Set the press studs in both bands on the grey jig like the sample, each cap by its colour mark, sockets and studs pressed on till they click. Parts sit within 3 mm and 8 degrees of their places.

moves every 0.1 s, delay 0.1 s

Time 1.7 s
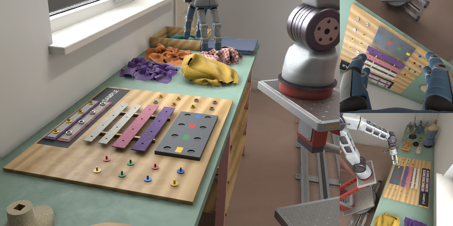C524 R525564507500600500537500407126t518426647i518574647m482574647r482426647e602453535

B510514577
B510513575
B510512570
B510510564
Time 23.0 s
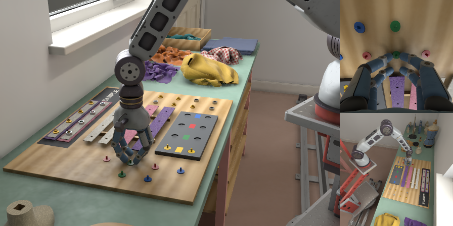C524 R475635486500600500404500528010t518487647i518513647m482513647r482487647e533498491

Rt500505500i500495500m500495500r500505500
R500501500t500505500i500494500m500495500r500505500
Rt500500499i500499500m500495500r500505500
Rt500504498i500494497m500496498r500504498
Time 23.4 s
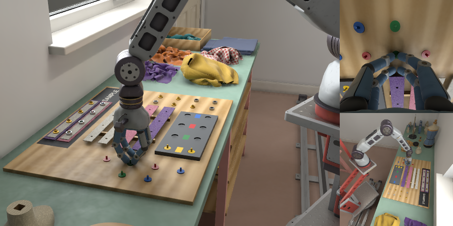C524 R475635485499600500404499528004t518490647i518510648m482507647r482493647e533498491

Ri500493497
Rt500506498m500496497r500504497
hold
hold
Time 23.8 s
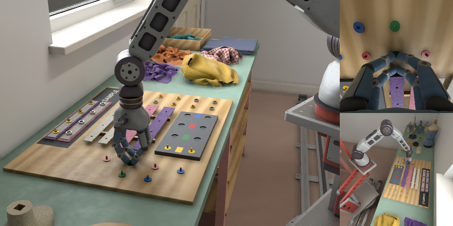C524 R475635486499600500404499528004t518491647i518510647m482506646r482494646e533498491

R500498500
R500494500
R501488500501500499500
R502484501503500499500
